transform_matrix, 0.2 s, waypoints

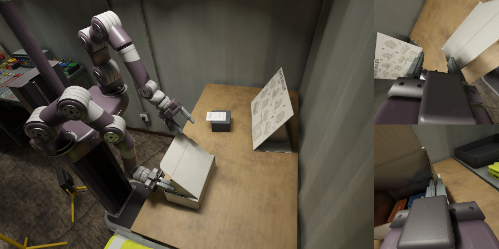R 474 -117 110, 99 -10 -5, -11 -99 -11, 6. L 484 90 293, 66 -4 -75, -69 -43 -59, 61. Base. Camera 802 -521 928, -34 66 -67, 93 35 -13
right matrix: 0.041 -0.110 0.993 0.474 -0.112 -0.988 -0.105 -0.117 0.993 -0.107 -0.052 0.110; gripper: 0.006
left matrix: 0.301 -0.686 0.663 0.484 -0.902 -0.431 -0.037 0.090 0.311 -0.587 -0.748 0.293; gripper: 0.061
base: 0.000 0.000 0.000

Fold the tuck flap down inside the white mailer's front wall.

right matrix: 0.044 -0.113 0.993 0.474 -0.113 -0.988 -0.107 -0.117 0.993 -0.108 -0.056 0.110; gripper: 0.000
left matrix: 0.203 -0.744 0.636 0.489 -0.959 -0.282 -0.024 0.056 0.198 -0.605 -0.771 0.292; gripper: 0.062
